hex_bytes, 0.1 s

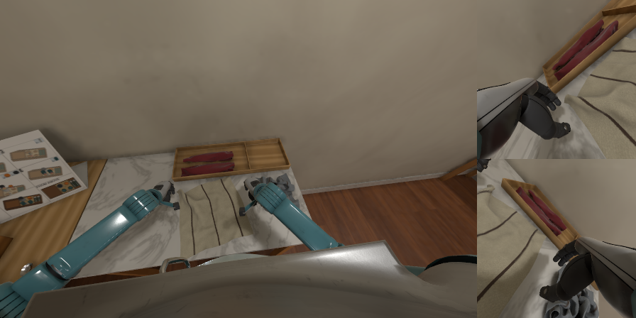R 51 622 285, 0 100 0, -25 0 97, 57, tips 15 11 124, 21 83 125, 4 83 125. L -285 635 279, 0 100 0, 20 0 -98, 40, tips 15 -20 124, 21 -74 125, 4 -74 125. Base. Camera 1543, 0 79 61, 100 0 0

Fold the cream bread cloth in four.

82F8038078008007F665E80080080080080080080080080081A8777F78028007F18398008008008007F28008007F1800800800800
